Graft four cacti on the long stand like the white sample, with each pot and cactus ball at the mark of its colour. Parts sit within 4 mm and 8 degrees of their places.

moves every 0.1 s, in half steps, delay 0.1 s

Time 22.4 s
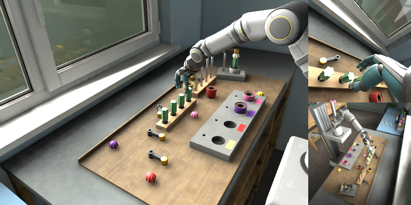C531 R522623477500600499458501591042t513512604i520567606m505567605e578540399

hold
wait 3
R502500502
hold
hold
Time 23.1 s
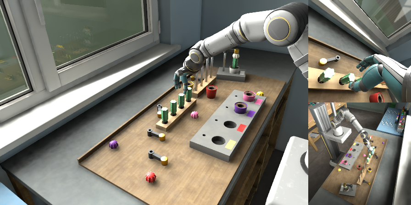C531 R522623477500600499458501591042t513512604i520567606m505567605e577541399

hold
R500514502t500503500i500497500m500497500
R500530502t500505500i500495500m500495500
R500544502t500505500i500495500m500495500
R500546502502500500500t500507500i500493500m500493500
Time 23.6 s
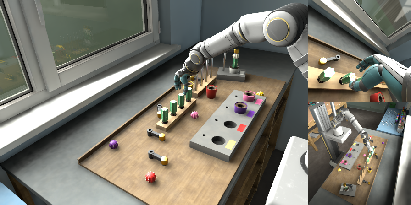C531 R522625477500600499458501591037t513514604i520564606m505564605e577541399

R500540502t500510500i500494500
R500530500t500506500i500494500m500495500
R500518500t500504500i500494500m500495500
Rt500500499i500498500m500499500
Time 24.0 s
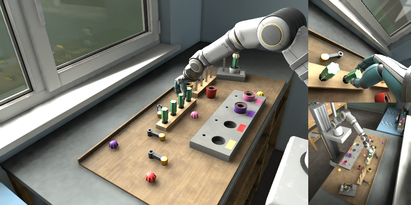C531 R522632478500600500458500591022t513522605i520557606m505558605e575544401

Rt500505499i500498499m500499499
Rt501510497i499497498m500498498
Rt501512497i499495498m500496498
Rt501510498
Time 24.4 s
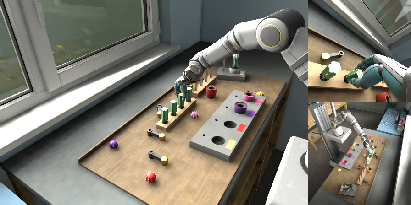C531 R522633478500600500458500591021t513523604i520556605m505556605e574545401

hold
R500498502
R500486502
R502470502
R508442498500498500500
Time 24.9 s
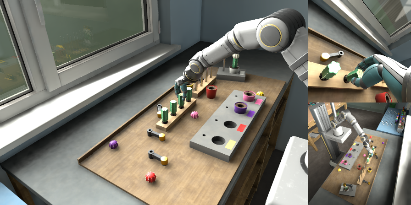C531 R522632478500600500458500591020t513524604i520556605m505556605e574545401

R521424494500496500500
R552420486500492500500
R587430477500488500500
R614448469500484500500
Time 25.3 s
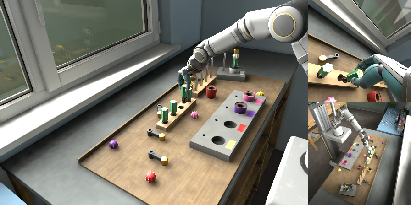C531 R527621476500600500456500590020t513524604i520556605m505556605e580539398

R628464466498484500500
R634476465498484500500
R636484465498484498500
R635490463500482498500
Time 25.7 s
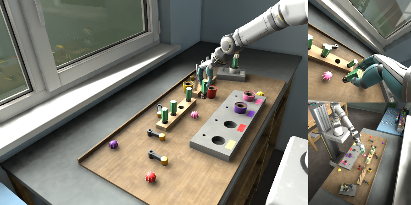C531 R548615471500600500448500585020t513524604i520556605m505556605e597529393

R633496463500482498500
R627502464500484500500
R614508469500486500500
R589514476498490500500
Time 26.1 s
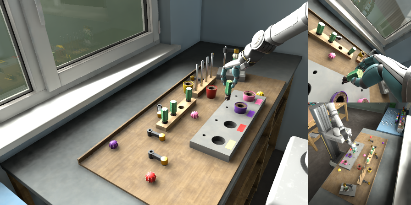C531 R570614465500600500440500580020t513524604i520556605m505556605e610524386

R562518486500492500500
R535516493
hold
hold
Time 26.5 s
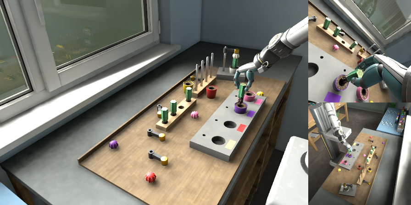C531 R580617462500600500436499577020t513524604i520556605m505556605e616524383

R500500500498500498500
hold
hold
R498500500500500500500
